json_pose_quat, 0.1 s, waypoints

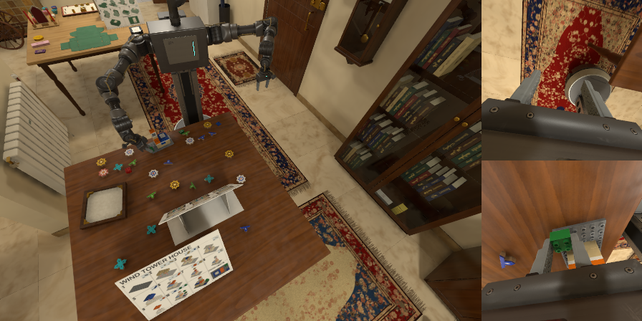R 578 -388 41, -9 33 -94, -97 -26 0, 30. L 407 500 212, 0 0 -100, 14 -99 0, 70. Base. Camera 1540 -150 1156, -50 23 -83, 36 93 5
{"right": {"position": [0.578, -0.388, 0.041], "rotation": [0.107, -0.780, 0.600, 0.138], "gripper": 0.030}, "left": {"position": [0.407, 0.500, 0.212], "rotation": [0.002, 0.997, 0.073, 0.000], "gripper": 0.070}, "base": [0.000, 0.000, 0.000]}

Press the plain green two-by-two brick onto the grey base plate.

{"right": {"rotation": [0.105, -0.781, 0.599, 0.139], "gripper": 0.000}, "left": {"rotation": [-0.002, 0.997, 0.071, -0.001]}, "base": [0.000, 0.000, 0.001]}
